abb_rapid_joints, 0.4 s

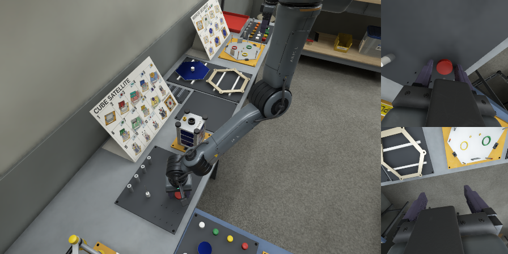R joints -18 103 -44 129 -29 -22 112, 170 -440 278, 0 0 -100, 0 -100 0, 94. L joints -8 10 46 59 -24 -58 -84, 216 541 13, 0 0 -100, -87 -50 0, 56. Torso joints 769. Base. Camera 21 858 862, 27 -59 -76, -90 -43 0
T_ROB_R: MoveAbsJ [-17.7,102.5,-44.3,128.9,-29.4,-22.5,112.1], vmax, fine, tool0;
T_ROB_R: g_MoveTo 94.0;
T_ROB_L: MoveAbsJ [-7.7,9.8,45.5,59.0,-24.0,-58.3,-84.4], vmax, fine, tool0;
T_ROB_L: g_MoveTo 55.6;
Set_torso [768.9];
Set_base [0.0,0.0,0.0];

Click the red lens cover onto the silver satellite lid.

T_ROB_R: MoveAbsJ [-17.7,102.6,-44.3,128.9,-29.3,-22.5,112.2], vmax, fine, tool0;
T_ROB_L: MoveAbsJ [-7.6,9.5,45.8,59.0,-23.5,-58.4,-85.2], vmax, fine, tool0;
T_ROB_L: g_MoveTo 17.6;
Set_base [0.1,0.0,0.0];
